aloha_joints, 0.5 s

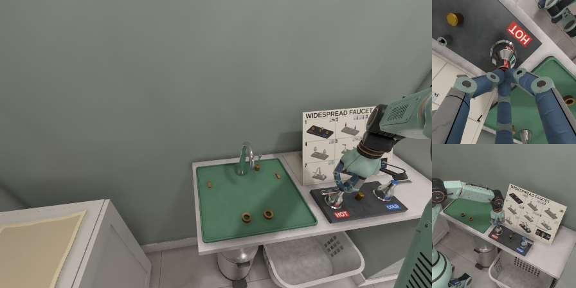R joints 38 15 100 7 58 -141, 362 -287 119, 0 0 -100, -15 99 0, 0, tips 0 -7 147, 7 4 147, -6 4 147. Torso joints 235. Base. Camera 59 197 604, 77 -12 -63, -16 -99 0
[0.672, 0.253, 1.740, 0.120, 1.021, -2.453, 0.00, 0.000, -0.007, 0.147, 0.007, 0.004, 0.147, -0.006, 0.004, 0.147, 0.235, 0.000, 0.000, 0.000]

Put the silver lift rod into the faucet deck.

[0.673, 0.250, 1.733, 0.122, 1.031, -2.454, 0.00, 0.000, 0.003, 0.142, -0.005, -0.003, 0.140, 0.006, -0.003, 0.140, 0.235, 0.000, 0.000, 0.000]
